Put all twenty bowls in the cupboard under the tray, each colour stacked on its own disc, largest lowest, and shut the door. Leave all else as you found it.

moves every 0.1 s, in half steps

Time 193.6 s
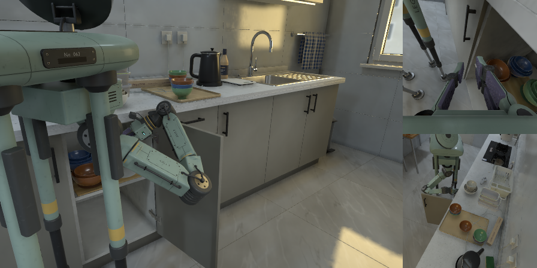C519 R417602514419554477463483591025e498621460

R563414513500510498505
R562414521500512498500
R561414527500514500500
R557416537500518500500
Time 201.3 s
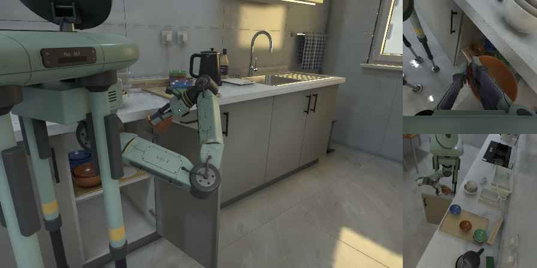C519 R456579511419557512495472596008e505602438

R459588443505494512500e441576421
R454588454503494516500e433572427
R449588466504492518500e434562435
R440588477504490520500e434560452
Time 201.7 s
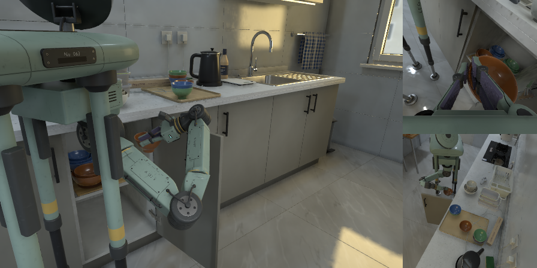C519 R445598501411545509494469595008e491618422

R433586490504488520500e443550469
R428576506500486518500e463534489
R421568519497484516500e475536516
R414560530497484512500e485540539
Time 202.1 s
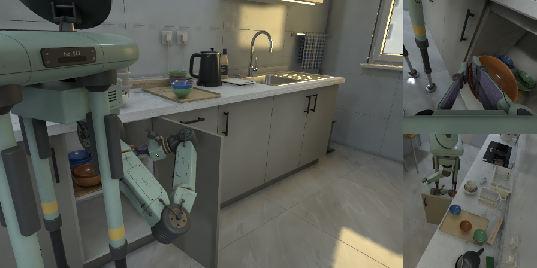C519 R429614503405532499488468594008e482628419

R411554538495486508500
R410544546494486505500
R408538552494488503500
R406532554494490497500
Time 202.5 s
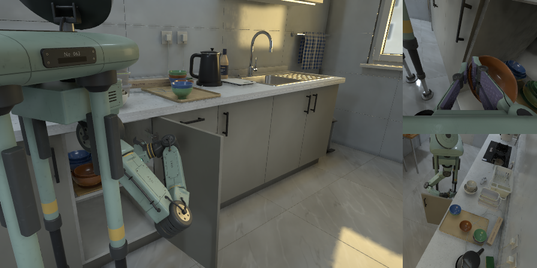C519 R409624513405528487479472594008e482635435

R408526554495494492500e500524596
R407522556497496488500e497520605
R407518558499498484500e496512611
R405520558498498482500
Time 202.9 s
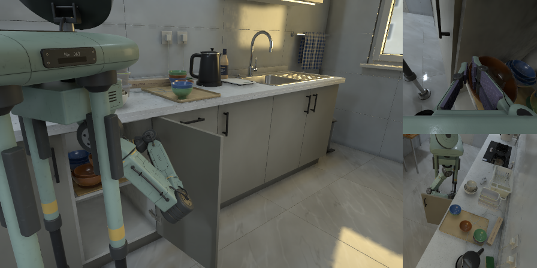C519 R389629525409538481471478593008e482639458

R409524556498500480500
R416534549500504480500
R427544542500506480500
R447548533501504484500e479500554
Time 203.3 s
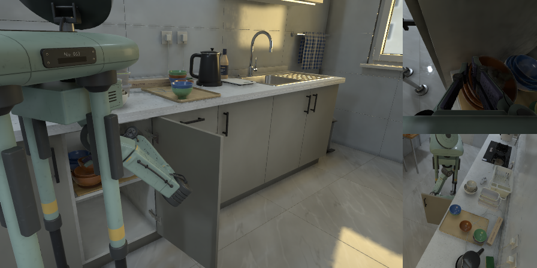C519 R372637535416551481469483594008e480637480

R466548523501502486500
R481542514
R490530505500502496500
R496516502
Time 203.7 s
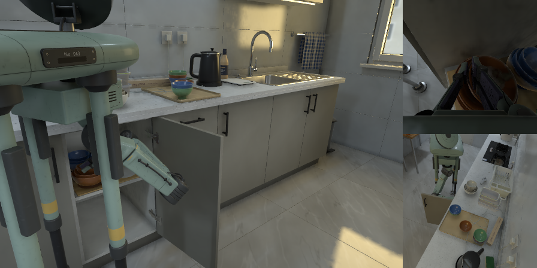C519 R368645537418555482469486594008e477638484

hold
hold
hold
R500500500500500500517
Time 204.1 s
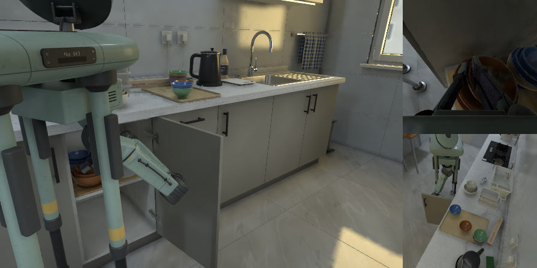C519 R368645537419555482469485594008e477638484

hold
hold
hold
hold
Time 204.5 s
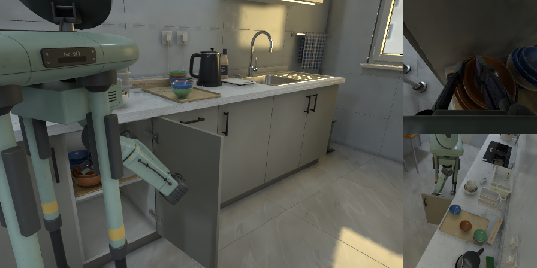C519 R368645537419555482469485594026e477638484

hold
R500492500500500502500
R500476500499500506500
R506460497497500510500
R514452495497500512500
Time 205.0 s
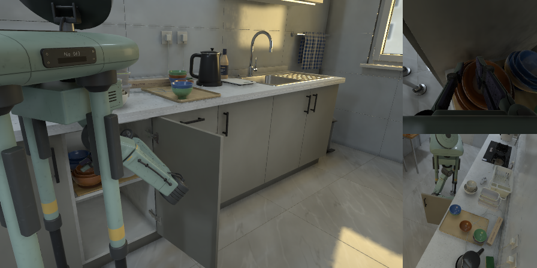C519 R369640537416552481470485594025e477638484

R527454492497502514500
R545462484497506514500e507512443
R566468478499512516500e509516413
R584470473500516518500e511514391
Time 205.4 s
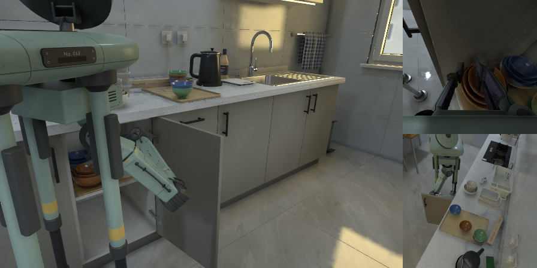C519 R379632534410542486477483596025e479639472

R594472472500518518500e506508381
R600472471500520518500e498502380
R600470473502522518500
R600468475503524516500
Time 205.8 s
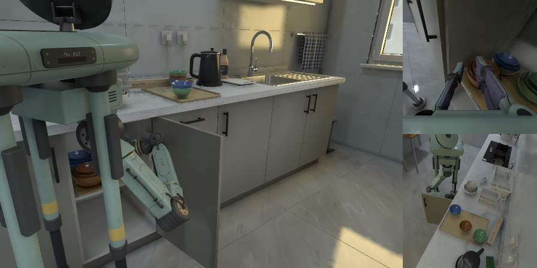C519 R399625528404529501495480598025e479640446

R600462477505524514500
R595456482505524510500e481490423
R595448484503526506500e485488437
R591442486502526502500
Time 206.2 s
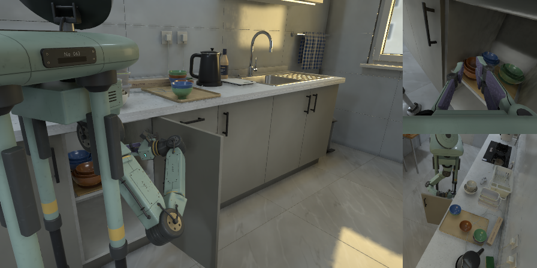C519 R420616524405522521516477596025e475638427

R590436492502526498500
R582430499501526494500
R577424505499524492505
R571422514497522492500
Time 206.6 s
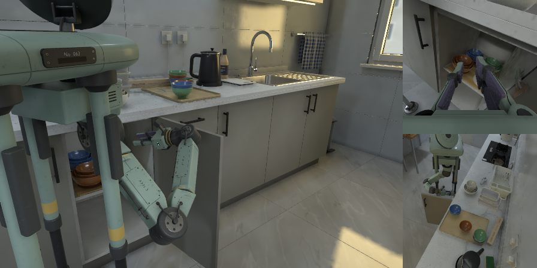C519 R439601523412526539533475591026e481630421

R569420526497522490500
R560420541495520490500
R551422554495516492500
R542426567497514492500
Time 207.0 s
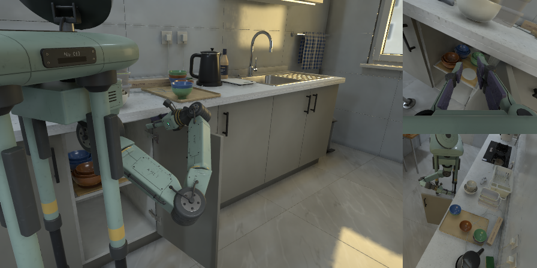C519 R452584531420534550544475586030e496614425

R537426579497514492500e565408553
R531432584497514492500
R530436586497514494500
R528438590497514494500
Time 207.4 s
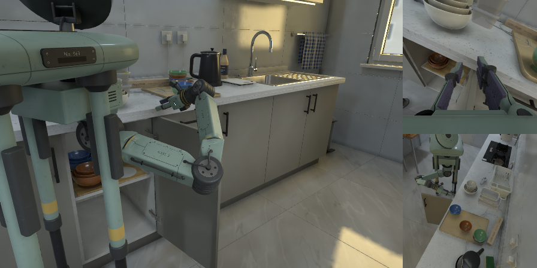C519 R459569548427540556550475583030e508594438

R526440592499514494500
R526442592499514494500
R526442594499514494500
R526444594499514494500
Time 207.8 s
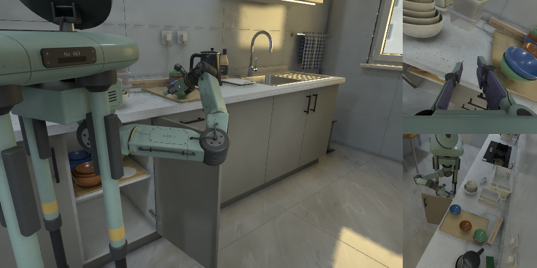C519 R465556567435545561556474579030e513577454

R524448594500514496500
R524452590500514496500e496432567
R521460576500512496500e493440553
R517468563500510496500
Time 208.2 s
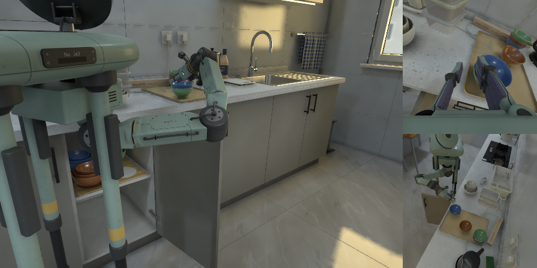C519 R470546586442547566562473574030e512563468

R512478547500508498500
R507488530
R503494516502504500500
hold
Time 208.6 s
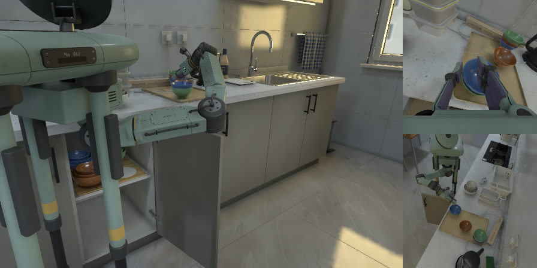C519 R472543593444548568564473572030e511559473

R500498502
hold
hold
hold
R493508507
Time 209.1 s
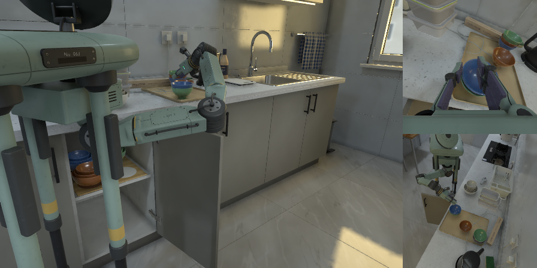C519 R472542593445548568564472571030e511559473

R483518514
R479526516
R479530516
R483532514
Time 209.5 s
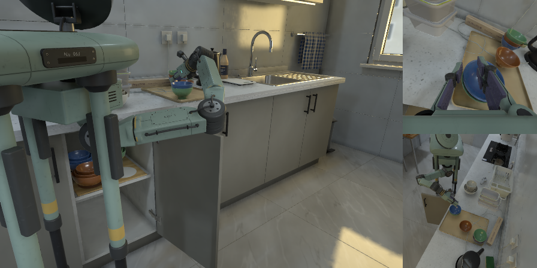C519 R468547596445548568564472571030e511561475

R485534511
R491530507
R494524505
R498514502
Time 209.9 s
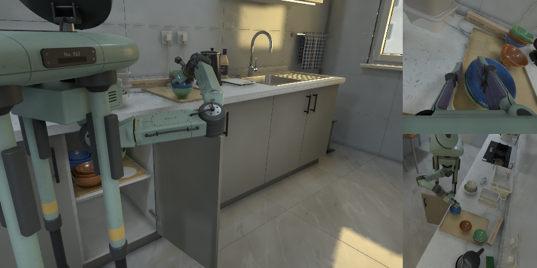C519 R465553598445548568564472571030e511564475

R500504500
hold
R500498500500500500470
R500500500
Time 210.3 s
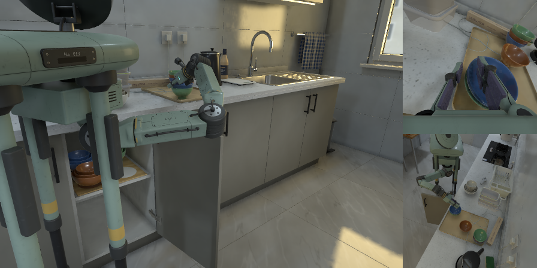C519 R465554598445548568564472571030e511564475

hold
hold
hold
hold
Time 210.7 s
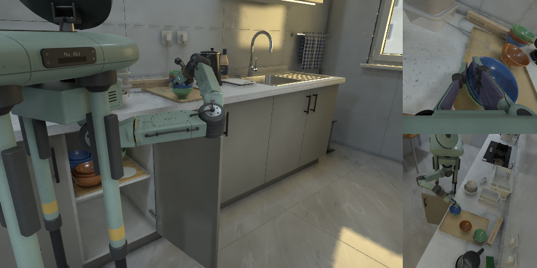C519 R465555598445548568564472571010e511564475

hold
hold
hold
R500496500502500496500
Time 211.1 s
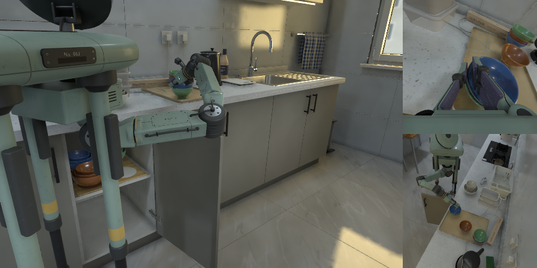C519 R465555598445548568564473571010e511564475

R500492500505500492500
R500480500
R500472500504500496500
R500478500502500498500
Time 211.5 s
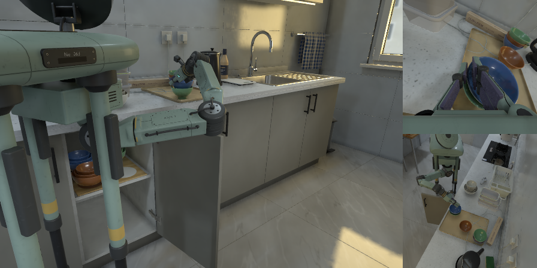C519 R465551598447548570563468571009e511562475

hold
hold
R500500498
R500496498
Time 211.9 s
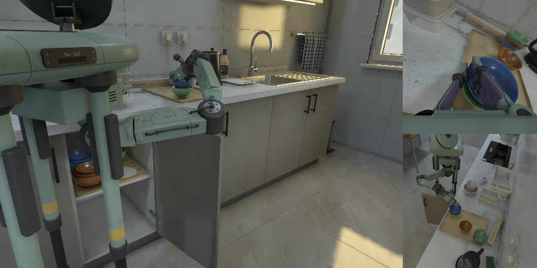C519 R465550598447548570563468571009e511561475

R499480494
R497466490
R494460478502498498500
R491464467504496498500
